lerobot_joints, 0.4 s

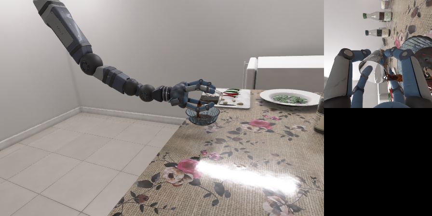R joints -8 23 48 0 18 -135, 647 94 109, 99 14 -3, -12 69 -71, 49, tips 0 -34 146, 32 -1 147, 0 32 146, -32 0 146. Torso joints 370. Camera 789 -599 334, -42 84 -35, 90 42 -7
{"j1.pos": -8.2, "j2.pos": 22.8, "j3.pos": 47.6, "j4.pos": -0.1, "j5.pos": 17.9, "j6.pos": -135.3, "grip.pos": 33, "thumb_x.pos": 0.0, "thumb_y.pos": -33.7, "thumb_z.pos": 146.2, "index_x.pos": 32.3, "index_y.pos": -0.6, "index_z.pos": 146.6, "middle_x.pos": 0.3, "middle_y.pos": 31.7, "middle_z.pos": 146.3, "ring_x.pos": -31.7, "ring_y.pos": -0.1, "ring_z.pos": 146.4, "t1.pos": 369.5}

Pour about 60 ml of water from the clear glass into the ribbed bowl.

{"j1.pos": -8.2, "j2.pos": 23.3, "j3.pos": 46.0, "j4.pos": -0.1, "j5.pos": 20.4, "j6.pos": -135.0, "grip.pos": 23, "thumb_x.pos": 0.0, "thumb_y.pos": -23.0, "thumb_z.pos": 142.8, "index_x.pos": 15.3, "index_y.pos": -1.1, "index_z.pos": 140.6, "middle_x.pos": 0.0, "middle_y.pos": 17.2, "middle_z.pos": 140.9, "ring_x.pos": -15.9, "ring_y.pos": -3.0, "ring_z.pos": 140.7, "t1.pos": 369.5}
